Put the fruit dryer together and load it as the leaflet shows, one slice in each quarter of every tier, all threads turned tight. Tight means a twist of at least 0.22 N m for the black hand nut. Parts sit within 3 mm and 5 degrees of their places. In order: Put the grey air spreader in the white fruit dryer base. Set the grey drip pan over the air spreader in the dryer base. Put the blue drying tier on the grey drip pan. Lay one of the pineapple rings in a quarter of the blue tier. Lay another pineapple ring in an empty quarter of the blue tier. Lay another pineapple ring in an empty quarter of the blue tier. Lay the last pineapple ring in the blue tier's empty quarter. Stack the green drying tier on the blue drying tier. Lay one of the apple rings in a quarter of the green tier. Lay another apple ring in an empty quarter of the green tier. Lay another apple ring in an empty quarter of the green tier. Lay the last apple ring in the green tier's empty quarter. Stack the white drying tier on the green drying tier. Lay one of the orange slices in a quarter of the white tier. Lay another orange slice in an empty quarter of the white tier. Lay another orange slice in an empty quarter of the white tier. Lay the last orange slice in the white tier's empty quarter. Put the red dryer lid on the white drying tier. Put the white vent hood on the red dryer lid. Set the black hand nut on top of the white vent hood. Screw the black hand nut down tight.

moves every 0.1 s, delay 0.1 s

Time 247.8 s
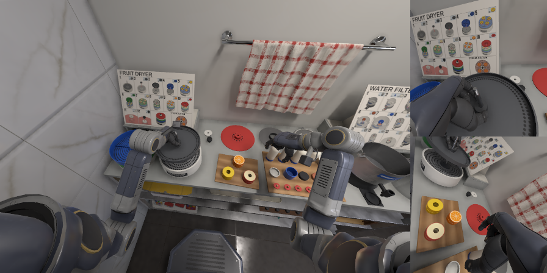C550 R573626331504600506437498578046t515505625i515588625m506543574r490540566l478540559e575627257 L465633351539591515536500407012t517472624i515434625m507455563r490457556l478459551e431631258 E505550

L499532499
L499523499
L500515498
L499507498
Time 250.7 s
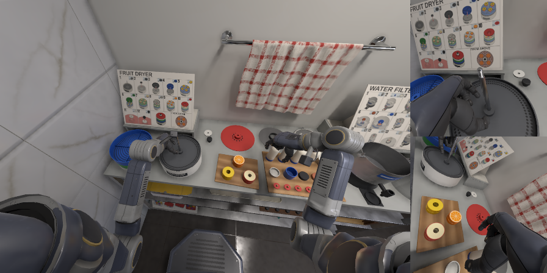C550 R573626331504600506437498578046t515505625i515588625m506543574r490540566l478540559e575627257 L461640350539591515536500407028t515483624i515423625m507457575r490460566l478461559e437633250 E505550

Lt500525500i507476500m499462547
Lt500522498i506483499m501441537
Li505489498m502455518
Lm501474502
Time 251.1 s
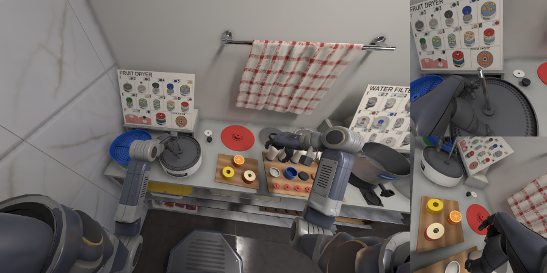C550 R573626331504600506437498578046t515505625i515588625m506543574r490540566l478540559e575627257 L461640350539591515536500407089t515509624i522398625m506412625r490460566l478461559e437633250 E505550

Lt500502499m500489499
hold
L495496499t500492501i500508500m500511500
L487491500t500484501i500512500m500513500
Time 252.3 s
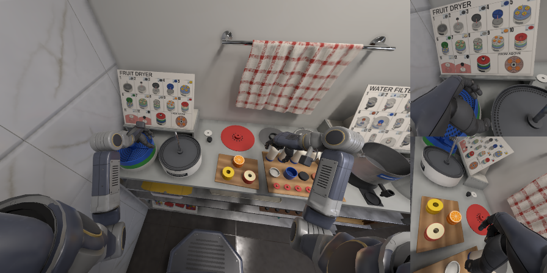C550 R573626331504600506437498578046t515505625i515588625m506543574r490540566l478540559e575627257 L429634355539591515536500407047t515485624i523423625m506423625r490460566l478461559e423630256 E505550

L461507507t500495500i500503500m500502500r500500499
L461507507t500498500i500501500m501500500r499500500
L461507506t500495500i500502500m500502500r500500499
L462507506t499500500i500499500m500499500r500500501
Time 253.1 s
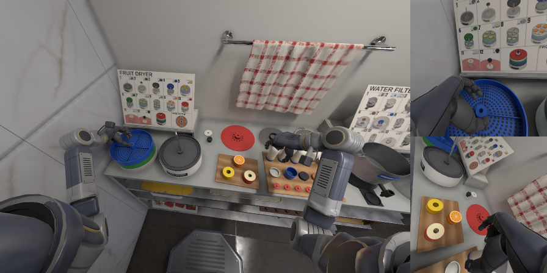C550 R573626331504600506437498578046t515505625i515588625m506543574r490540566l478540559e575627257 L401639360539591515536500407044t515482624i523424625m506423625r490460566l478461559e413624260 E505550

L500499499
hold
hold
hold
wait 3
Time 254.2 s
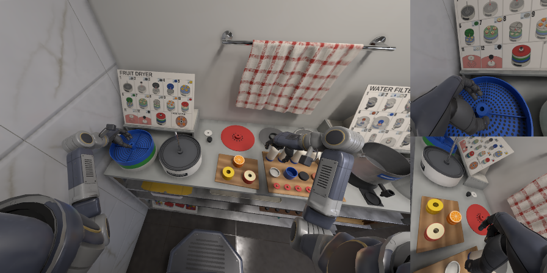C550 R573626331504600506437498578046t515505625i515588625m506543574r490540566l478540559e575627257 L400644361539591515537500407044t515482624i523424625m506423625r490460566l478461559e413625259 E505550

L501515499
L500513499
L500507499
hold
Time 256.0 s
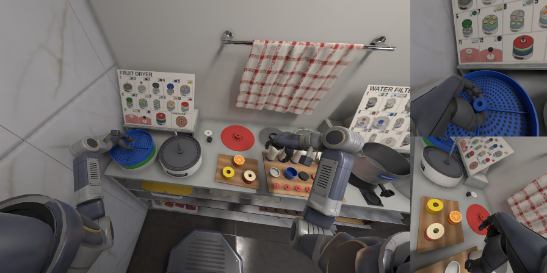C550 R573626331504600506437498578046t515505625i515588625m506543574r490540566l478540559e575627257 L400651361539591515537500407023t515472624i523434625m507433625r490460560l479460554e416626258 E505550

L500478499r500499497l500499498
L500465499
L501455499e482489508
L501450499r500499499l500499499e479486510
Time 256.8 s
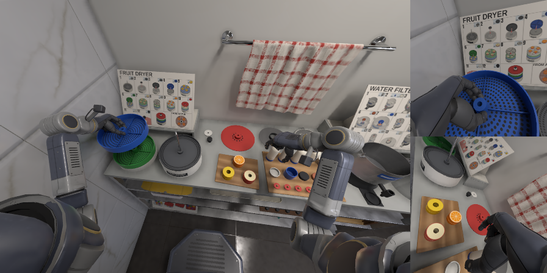C550 R573626331504600506437498578046t515505625i515588625m506543574r490540566l478540559e575627257 L403618360539591516537500407023t515472624i523434625m507433625r490459557l478458551e405619265 E505550

L532462495500501500500
L539471494
L544479493
L547487492
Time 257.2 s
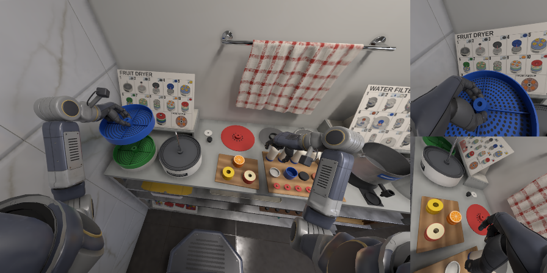C550 R573626331504600506437498578046t515505625i515588625m506543574r490540566l478540559e575627257 L418603358539591515536500407023t515472624i523434625m507433625r490458556l478458551e402614271 E505550

L548493492e508501510
L549497492e509502510
L550499492500501499500e511502512
L550499492e512501515
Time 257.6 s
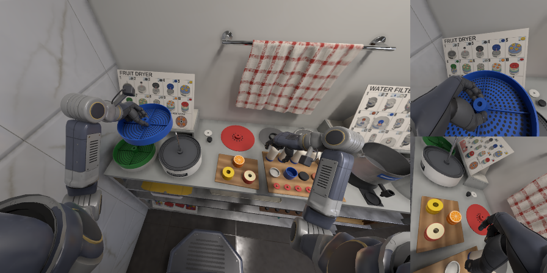C550 R573626331504600506437498578046t515505625i515588625m506543574r490540566l478540559e575627257 L439601355539591515536500407023t515472624i523434625m507433625r490458556l478458551e406615276 E505550

L549499492500501500500e513499517
L545499493e513497517
L540500494e512497516
L527504495
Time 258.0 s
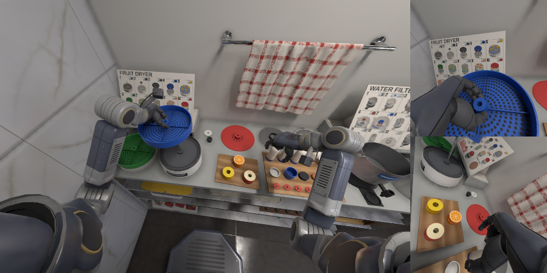C550 R573626331504600506437498578046t515505625i515588625m506543574r490540566l478540559e575627257 L460601352539591515535500406023t515472624i523434625m507433625r490458556l478458551e411615283 E505550

L514509496
L505507498
hold
hold
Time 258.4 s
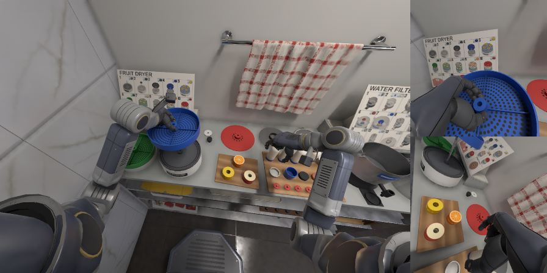C550 R573626331504600506437498578046t515505625i515588625m506543574r490540566l478540559e575627257 L465604351540591515535500406023t515472624i523434625m507433625r490458556l478458551e414616284 E505550

hold
hold
hold
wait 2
L500503498499499501500
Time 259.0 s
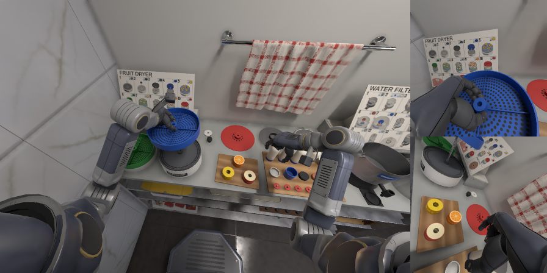C550 R573626331504600506437498578046t515505625i515588625m506543574r490540566l478540559e575627257 L465604351540591515535500406023t515472624i523434625m507433625r490458556l478458551e414616284 E505550

L500507498499499502500
L500511499499499501500
L500514499
L500516498
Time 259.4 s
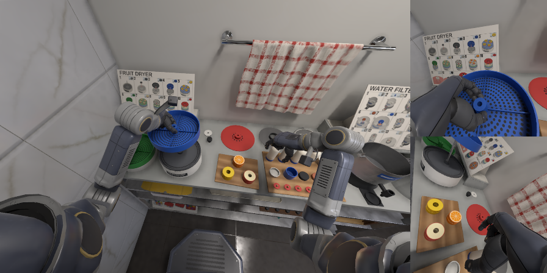C550 R573626331504600506437498578046t515505625i515588625m506543574r490540566l478540559e575627257 L465608351538591514537499407023t515472624i523434625m507433625r490458556l478458551e415617282 E505550

L499519498
L499528499
L500536499e510517469
L500540499e513517466
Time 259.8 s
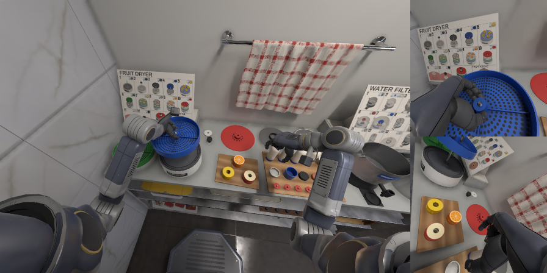C550 R573626331504600506437498578046t515505625i515588625m506543574r490540566l478540559e575627257 L465619351538591514536499407023t515472624i523434625m507433625r490458556l478458551e418623274 E505550

L500540499e518516466
L500538498e519513470
L500533498
L499523499
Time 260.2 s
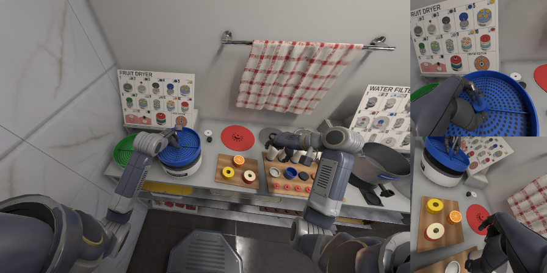C550 R573626331504600506437498578046t515505625i515588625m506543574r490540566l478540559e575627257 L465637351538591514536499407023t515472624i523434625m507433625r490458556l478458551e425630259 E505550

L499514499
L500507499
hold
hold
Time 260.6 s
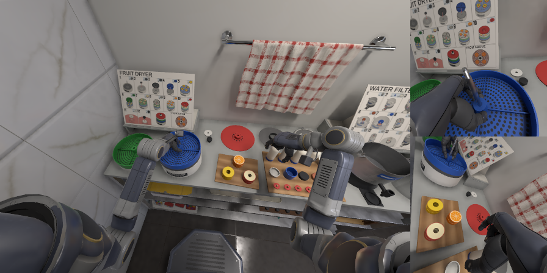C550 R573626331504600506437498578046t515505625i515588625m506543574r490540566l478540559e575627257 L465643351538591514536499407023t515472624i523434625m507433625r490458556l478458551e430632253 E505550

hold
Lt501494499i500503500m500504499
Lt501500500i500501500m500501500
Lt500501500i500498500m500498500
Lt500502500i500497500m500497500
Lt500503500i500496500m500496500
Lt500508500i500492500m500493500r500501502l500501501
Lm500494500r501503503l500500503
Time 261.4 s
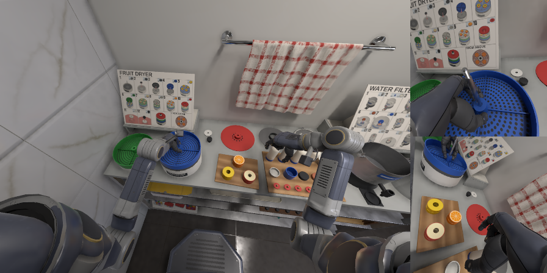C550 R573626331504600506437498578046t515505625i515588625m506543574r490540566l478540559e575627257 L465642351538591514537499407030t515475624i524431625m507429625r490458556l478458551e430632253 E505550

Lt500506500i500495500r500501506l500501504
Lr500500504
Li500499500r500501503l501503504
L497495498r500500502l501502503
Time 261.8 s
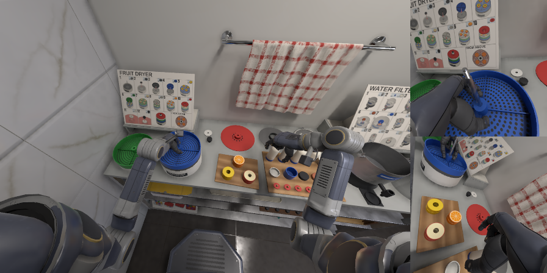C550 R573626331504600506437498578046t515505625i515588625m506543574r490540566l478540559e575627257 L465642351538591514537499407043t515482624i524424625m507424625r490460562l478460556e430632253 E505550

L493485496r500500502l501501503
L490473495500501501500t500508500i500492500m500492500r500500502
L488461493500503502500t500513500i500487500m500487500r500500502l500500502
L487454492499507503500e467483531
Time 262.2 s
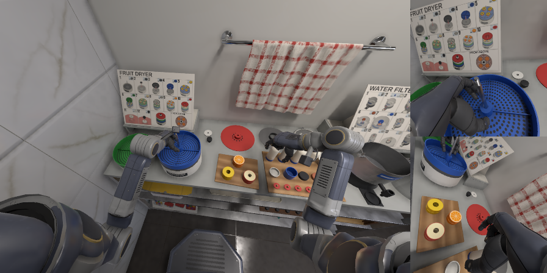C550 R573626331504600506437498578046t515505625i515588625m506543574r490540566l478540559e575627257 L462634350537592514536499407051t515486624i524420625m507420625r490460564l479461559e427631256 E505550

L491451492499511505500r500499501e462476539
L496453492499514507500
L503458491498515508500
L512466490499516508500
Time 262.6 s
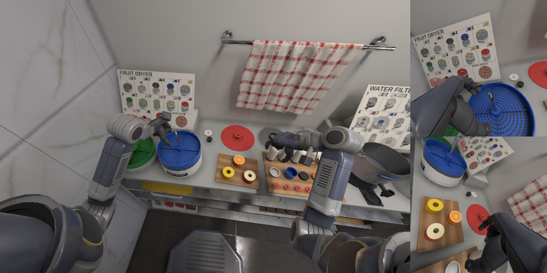C550 R573626331504600506437498578046t515505625i515588625m506543574r490540566l478540559e575627257 L459614346531595507519501402069t515495624i524411625m507411625r490460566l479461560e413622271 E505550

L523477488500517507500
L533488487500516507500
L542497486500516507500e507486525
L547504485501517506500e511489522
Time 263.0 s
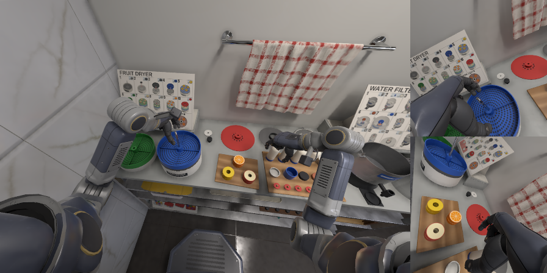C550 R573626331504600506437498578046t515505625i515588625m506543574r490540566l478540559e575627257 L470605341520598500494501400069t515495624i524411625m507411625r490460566l479461560e410612285 E505550

L548508485501517505500
L546512487501516505500
L544517488502516505500
L540521489502515504500
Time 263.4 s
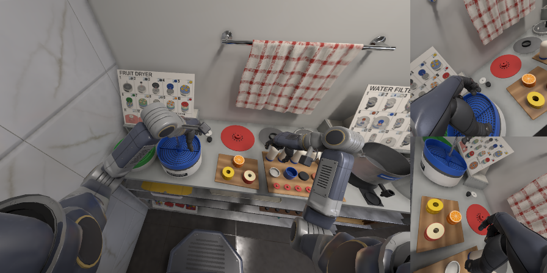C550 R573626331504600506437498578046t515505625i515588625m506543574r490540566l478540559e575627257 L493611334509600498466501406069t515495624i524411625m507411625r490460566l479461560e419609296 E505550

L535525491502514504500e512503503
L530528493502513503500e508504500
L527531495502512502500
L526533495503512502500
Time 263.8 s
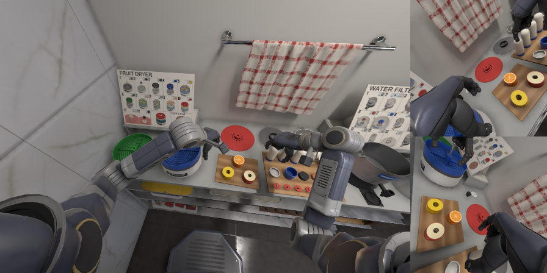C550 R573626331504600506437498578046t515505625i515588625m506543574r490540566l478540559e575627257 L505622332504600499450501414069t515495624i524411625m507411625r490460566l479461560e423610297 E505550

L524534496503512502500
L523535496503511502500
L523535496503511502500e507504498
L523534496503511502500
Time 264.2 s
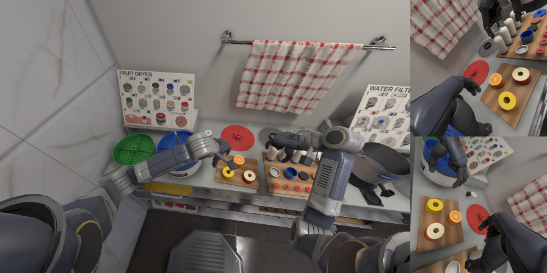C550 R573626331504600506437498578046t515505625i515588625m506543574r490540566l478540559e575627257 L516637330500600502435502424069t515495624i524411625m507411625r490460566l479461560e426614294 E505550

L523534496503511502500
L520530496502510502500
L515522498502508501500
L509514498501505500500
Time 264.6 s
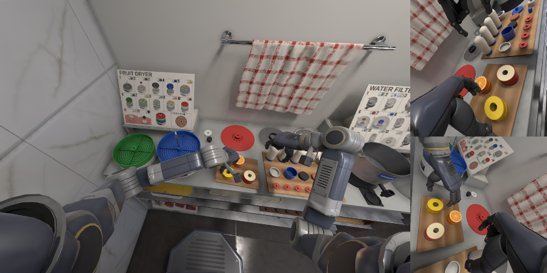C550 R573626331504600506437498578046t515505625i515588625m506543574r490540566l478540559e574627257 L526651329497600506424501435069t515495624i524411625m507411625r490460566l479461560e431615294 E505550

hold
hold
hold
hold
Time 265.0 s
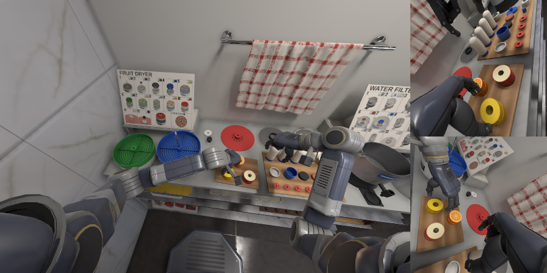C550 R573626331504600506437498578046t515505625i515588625m506543574r490540566l478540559e575627257 L528654329497600506422501438069t515495624i524411625m507411625r490460566l479461560e432615294 E505550

L499507497
L498516495
L498517496
L498514498e499502497
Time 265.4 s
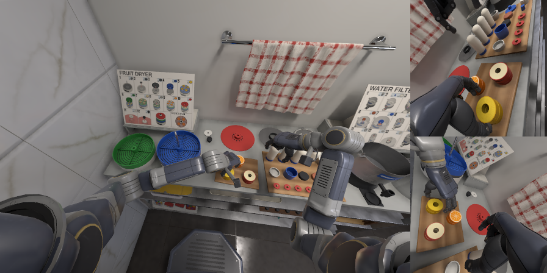C550 R573626331504600506437498578046t515505625i515588625m506543574r490540566l478540559e574627257 L527658328497600506422502438069t515495624i524411625m507411625r490460566l479461560e432617292 E505550

L499508499
hold
hold
Lt500494500i500505500m500504500
Li500506500m500510500
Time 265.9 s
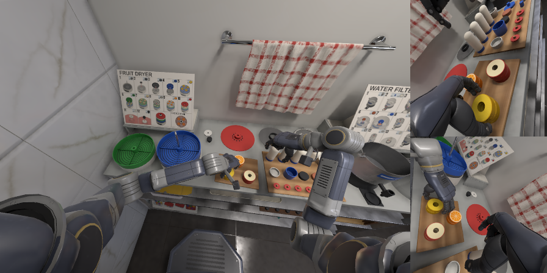C550 R573626331504600506437498578046t515505625i515588625m506543574r490540566l478540559e575627257 L527661328497600506422502438069t515495624i524411625m507411625r490460566l479461560e431617291 E505550

Lt500494500i500506500m500505500
Lt500495500i500506500m500505500
Lt500496500i500505500m500503500
Lt500500501i500501500m500501500
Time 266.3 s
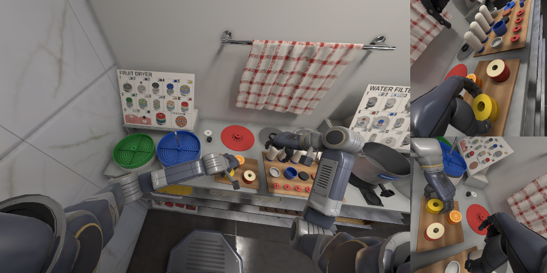C550 R573626331504600506437498578046t515505625i515588625m506543574r490540566l478540559e575627257 L527661328497600506422502438053t515488624i524420625m507420625r490460566l479461560e431617291 E505550

Lt500496500i500501500m500502500r500500499l500500499
Lt500493499i500502500m500502499r500500497l501500497
Li500503500
Lt500493499i500505500m500505499r500500497l501499497
Lr500500497l501500497
Lt501494500
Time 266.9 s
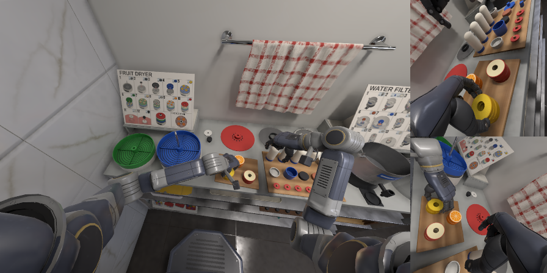C550 R573626331504600506437498578046t515505625i515588625m506543574r490540566l478540559e575627257 L527661328497600506422502438051t515486624i524420625m507420625r490460563l479461557e431617291 E505550

Lt501493500r500500497l500500498
L499498499
L499488499
L498476500t500494500m499503500r500499499l500499499
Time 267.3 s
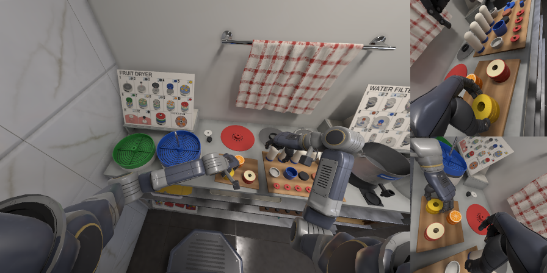C550 R573626331504600506437498578046t515505625i515588625m506543574r490540566l478540559e575627257 L527661328497600506422502438050t515486624i524421625m507422625r490460559l479461554e431617291 E505550

L495463501m499502500
L491454504t500495500i499502500r499498500e496484517
L483452507e491481517
L476454511t500496500r500500501l500500501e486482513
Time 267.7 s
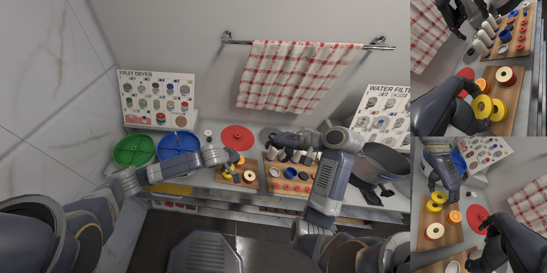C550 R573626331504600506437498578046t515505625i515588625m506543574r490540566l478540559e574627257 L525646329497600507422502438050t515486625i524421625m506422625r490459558l479460553e430613296 E505550

L469459514e481484508
L463464517r500500501e477486504
L460469519t500495499e475487500
L458473520e474487497
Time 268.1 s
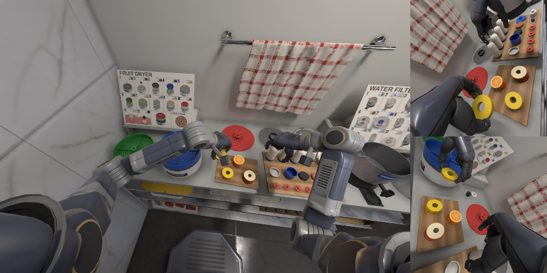C550 R573626331504600506437498578046t515505625i515588625m506543574r490540566l478540559e575627257 L512628335497600507422502438050t515487625i523421626m506422625r490459560l478460554e422606300 E505550

L458474520e475487496
L458474520m501502500e477487496
L457474521e479486497
L457475521e480486496
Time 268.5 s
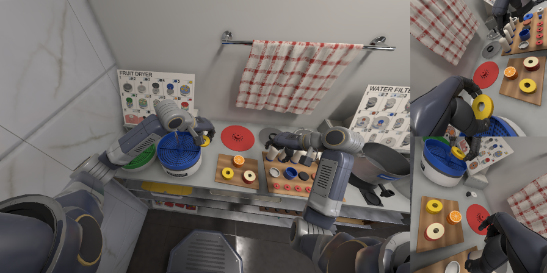C550 R573627331504600506437498578046t515505625i515588625m506543574r490540566l478540559e575627256 L494616345497600506422502438050t515486624i523421626m506421625r490458560l478460554e411601298 E505550

L456478521e481487495
L455482521e483489494
L454489522e485492492
L454496522e487495491
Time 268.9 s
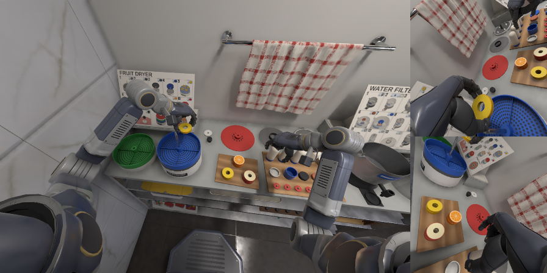C550 R573626331504600506437498578046t515505625i515588625m506543574r490540566l478540559e575627256 L472606356497600506422502438050t515486624i523421626m507421626r490458560l478460554e401594294 E505550

L460510519e491503489
L469524515e496510488
L483535508t499496500e501517486
L495541502e505521485
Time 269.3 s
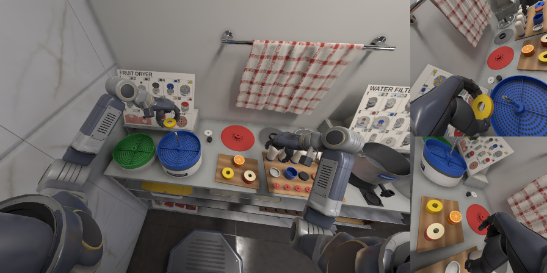C550 R573626331504600506437498578046t515505625i515588625m506543574r490540566l478540559e575627257 L457611363497600506422502438050t515486624i523421626m507421626r490458560l478460554e398596290 E505550

L500544499t500496500e507522484
L501544498e508521485
L500542498e508519486
L500539499e508516488
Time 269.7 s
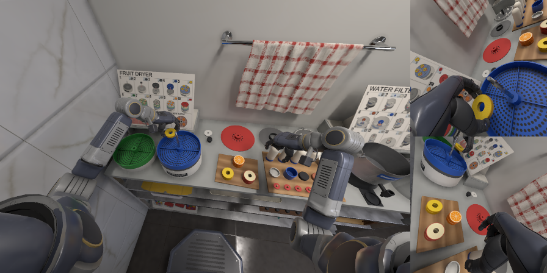C550 R573627331504600506437498578046t515505625i515588625m506543574r490540566l478540559e575627256 L456630364497600506422502438050t514487624i523421626m507421626r490458560l478460554e401606283 E505550

L500531499e507512491
L500521499e505508494
L500510499
hold
